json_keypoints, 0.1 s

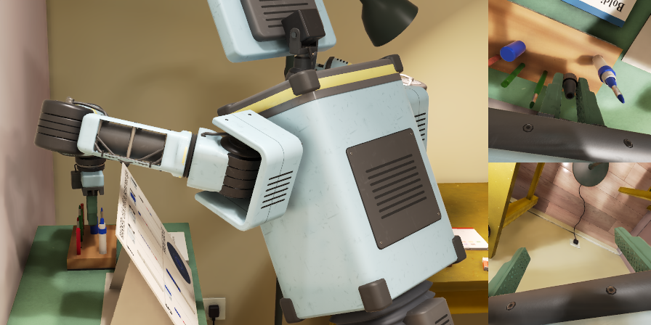R 461 -441 175, -1 0 -100, 0 100 0, 110. L 532 234 103, 0 0 -100, -84 54 0, 18. Base. Camera -867 1301 762, 63 -72 -29, -75 -66 3
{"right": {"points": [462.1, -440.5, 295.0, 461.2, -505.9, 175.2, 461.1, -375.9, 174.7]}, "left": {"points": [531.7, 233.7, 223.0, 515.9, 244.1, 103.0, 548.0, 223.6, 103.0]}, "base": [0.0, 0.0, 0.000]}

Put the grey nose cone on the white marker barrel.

{"right": {"points": [462.2, -440.2, 295.1, 461.3, -505.7, 175.3, 461.2, -375.7, 174.8]}, "left": {"points": [529.8, 235.8, 239.4, 520.0, 237.3, 119.4, 539.5, 232.8, 119.4]}}
